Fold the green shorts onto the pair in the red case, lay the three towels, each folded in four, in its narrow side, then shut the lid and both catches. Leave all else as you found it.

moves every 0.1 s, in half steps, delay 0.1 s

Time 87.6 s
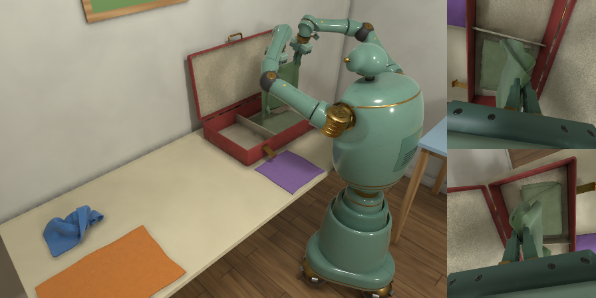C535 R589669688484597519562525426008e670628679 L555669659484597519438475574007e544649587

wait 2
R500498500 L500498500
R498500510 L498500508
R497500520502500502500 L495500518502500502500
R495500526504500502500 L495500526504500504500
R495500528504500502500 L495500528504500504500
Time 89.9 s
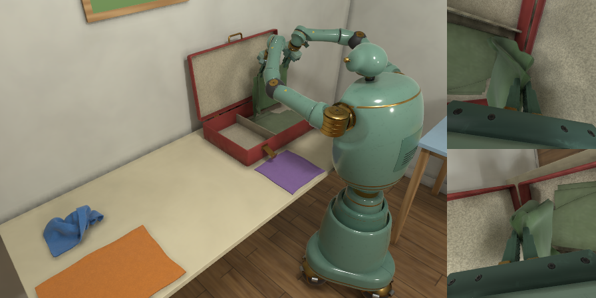C535 R578684715471589534558545432008e666641685 L543683685471589534442455568007e552664601

R485534519504500504500 L481536519504500504500
R481534525 L479536523
R479534529 L477534527
R477534527502500500500 L477532525
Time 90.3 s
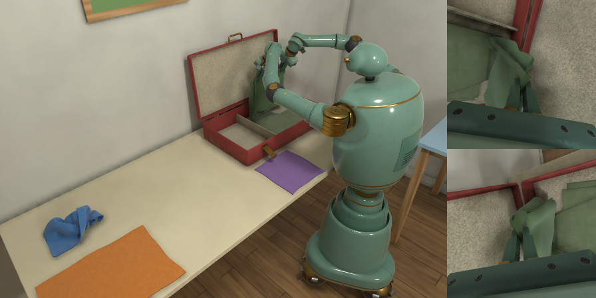C535 R574692720469588536557547433008e663646686 L539692690469588536443453567007e552669602

R483530521 L483530519
R494524510 L494526508
R506520494 L506520492
R517518481 L515518481
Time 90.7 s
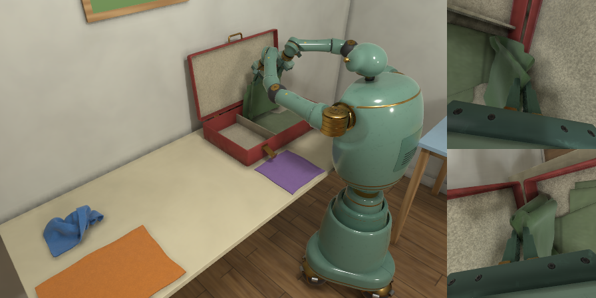C535 R570699723469588536557548433008e658652686 L536698693469588536443453567007e555672605

R523516473 L521516473
R526516469 L526516467
R526516469 L526516469
R525518471 L523518471
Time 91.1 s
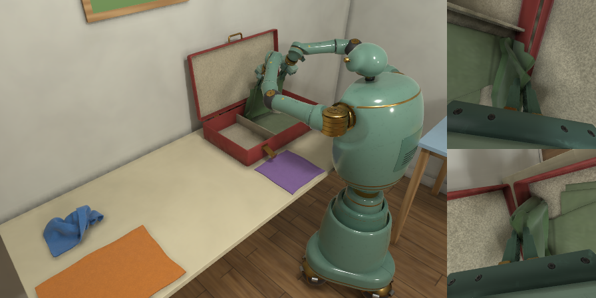C535 R575703717469588537557548433008e664651689 L541702687468588536443452566007e550677600

R523520473 L521518473500500500500
R521520475 L521520473
R521520477 L521520475
R521520477 L519522477
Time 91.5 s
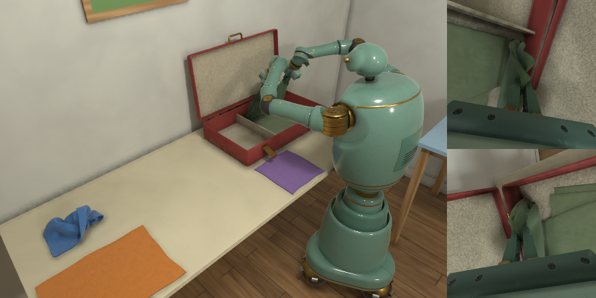C535 R581708711469588537557548433008e670652692 L546708681468588537443452566007e545682595

R519520477 L519520477
R519520477 L517518477
R519520479 L517518479
R517518481 L517518481
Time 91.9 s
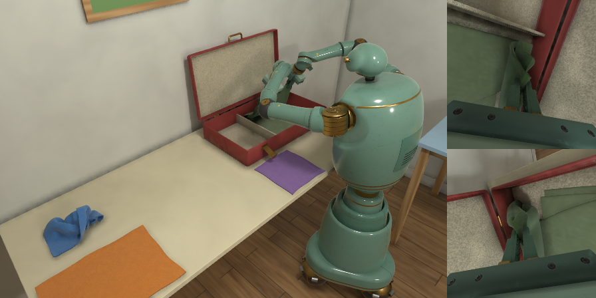C535 R585712707469588537557548433008e673652693 L550712677468588536443452566007e543684592

R515518481e508500502 L517518481
R515516481e508500502 L515516481
R515514483e512498503 L513514483
R513512487 L513514487
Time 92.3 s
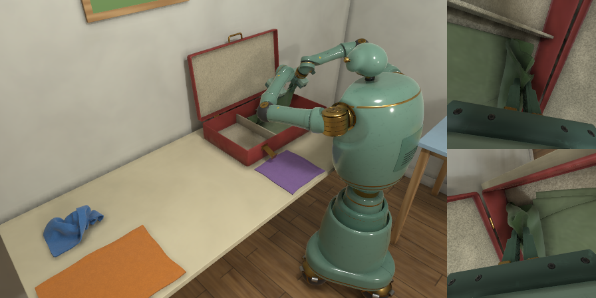C535 R588716703469588537557548433008e675653694 L553716673468588536443452566007e542687590

R506506492 L508508490
R502502496
hold
hold
L500498500
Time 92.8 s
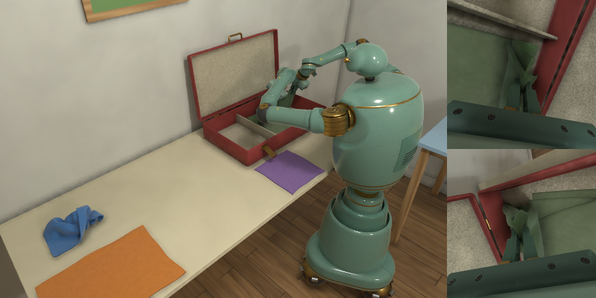C535 R589718701469588536557548433008e676653694 L554717671468588536443452567007e541688589

hold
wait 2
R506504492 L506504494
R511512487 L511512489
R515516485 L513516483e498518490
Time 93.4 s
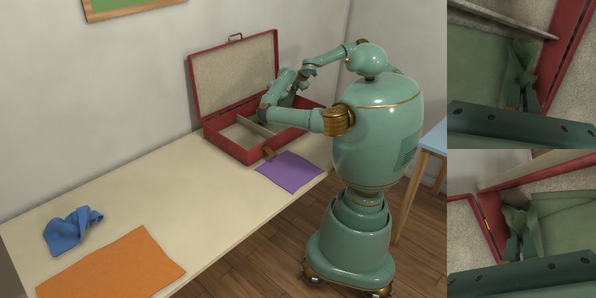C535 R590719700469588537557548433008e676653694 L555718671469588536443452567007e541688589

R517518483 L515518481
R517522479498500500500 L517522479500500498500
R519524477 L519524479
R521524475 L519526477
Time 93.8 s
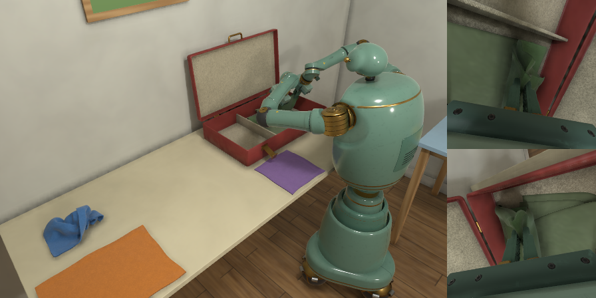C535 R593724696469588536557547433008e678655695 L559723667469588536442453566007e541692586

R521526475500498498500 L521526475498500500500
R521528473498498498500 L521526473
R523528473 L521528473
R523528473498500500500 L523528475498502498500
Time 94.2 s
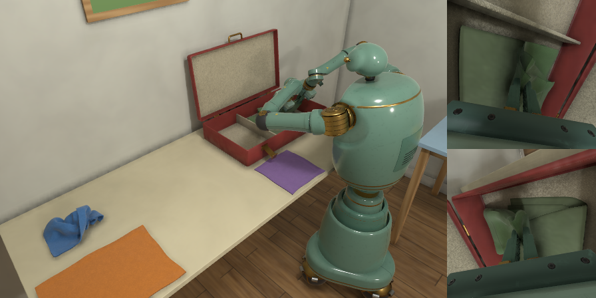C535 R598730691470589535558546433008e679657696 L563729661469588535442453567007e540695584

R521528473498500498500 L523528475
R521526475498500498500 L521526475496500498500
R521526475496500498500 L519526475
R519524477496500498500 L519524477496500498500
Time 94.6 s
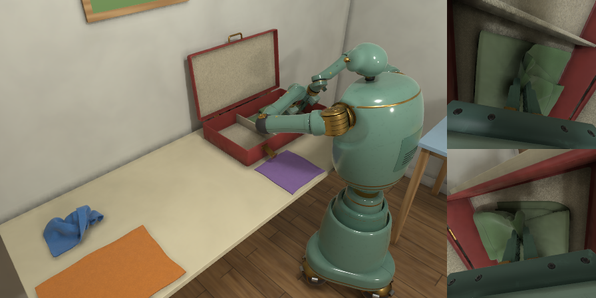C535 R603736685471589534559545432008e680660697 L568735656471589534442455568007e540698582

R517520481496500498500e498504500 L517522479496500496500
R515520481 L517520481
R515518483498500498500 L515518483498500498500
R513514485498500496500 L513514485496500498500
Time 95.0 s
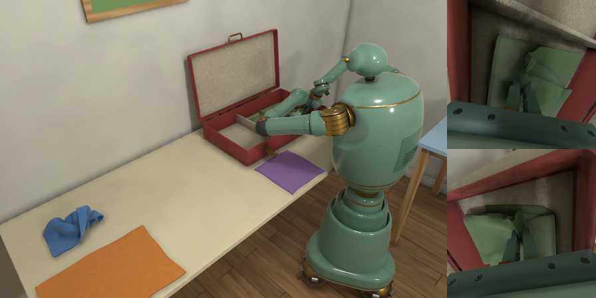C535 R606741681472591532559542431008e680662697 L572741652473591532441458569007e540701580

R511512487498500498500 L511512487
R506506492 L506506492
hold
hold
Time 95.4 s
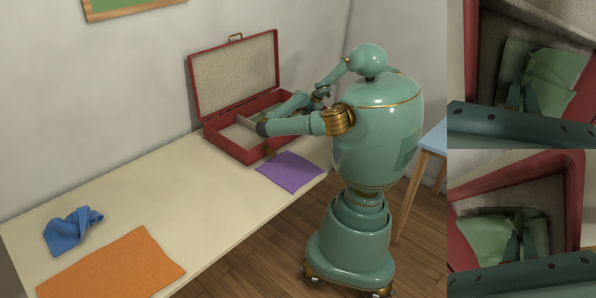C535 R608743679473591531560541431008e680664697 L573743650473591531441459569007e540702580

hold
R500500498500500500520 L502500500500500500521
hold
hold
L500498498
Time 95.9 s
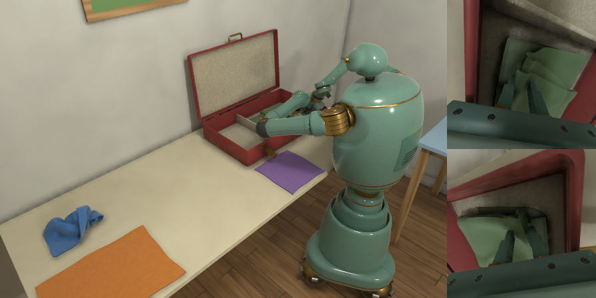C535 R608743679473591531560541431028e680664697 L574743650473591531441459569028e540702580

hold
hold
R502492496 L502494498
R506482490 L508484492
R511472487498500498500 L513474487
